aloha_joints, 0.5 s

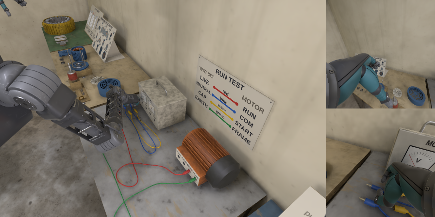R joints 16 22 -30 84 -9 -61 91, 606 -241 15, 28 24 -93, 66 -75 1, 12, tips 17 28 107, 18 66 108, 7 43 74, -10 40 66. L joints 53 47 -5 104 67 -90 33, 574 318 561, 20 -47 -86, -98 -2 -22, 96, tips 15 12 123, 21 -106 124, 4 -106 125, -13 -107 122. Torso joints 449. Base. Camera -310 -702 840, 73 20 -65, 26 -96 0
[0.925, 0.812, -0.086, 1.817, 1.176, -1.578, 0.582, 1.00, 0.015, 0.012, 0.123, 0.021, -0.106, 0.124, 0.004, -0.106, 0.125, -0.013, -0.107, 0.122, 0.272, 0.377, -0.523, 1.457, -0.151, -1.062, 1.582, 0.12, 0.017, 0.028, 0.107, 0.018, 0.066, 0.108, 0.007, 0.043, 0.074, -0.010, 0.040, 0.066, 0.449, 0.000, 0.000, 0.000]

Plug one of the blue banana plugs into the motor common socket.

[0.924, 0.813, -0.084, 1.816, 1.178, -1.578, 0.580, 1.00, 0.015, 0.012, 0.123, 0.021, -0.106, 0.124, 0.004, -0.106, 0.125, -0.013, -0.107, 0.122, 0.281, 0.359, -0.542, 1.388, -0.175, -1.010, 1.614, 0.12, 0.017, 0.027, 0.107, 0.018, 0.066, 0.108, 0.007, 0.043, 0.074, -0.010, 0.040, 0.065, 0.449, 0.000, 0.000, 0.000]
